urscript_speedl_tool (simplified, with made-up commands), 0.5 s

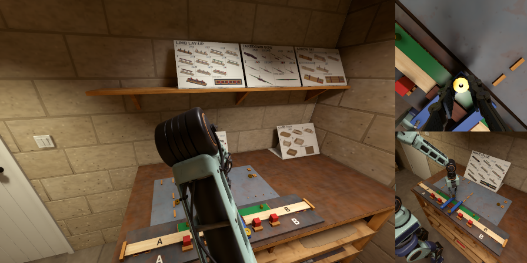R 101 602 468, 0 100 0, 29 0 96, 27. Base. Camera 691, 0 39 92, 100 0 0

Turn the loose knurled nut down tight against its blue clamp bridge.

speedl(in_tool([0.000, 0.000, -0.002, 0.01, 0.01, 1.98]), a=5)
rq_move(226)
set_base([0.000, 0.000, 0.000])
